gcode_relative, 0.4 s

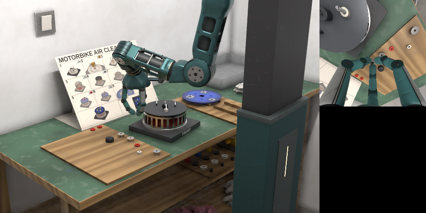R 396 45 911, 0 0 -100, -20 98 0, 11, tips 0 -14 152, 12 7 152, -11 7 152. Base. Camera -730 1197 1541, 62 -70 -36, -75 -66 0

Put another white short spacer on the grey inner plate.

G91 G1 X13.7 Y-80.7 Z29.0 A-0.2 B0.1 C-8.3 S0.0
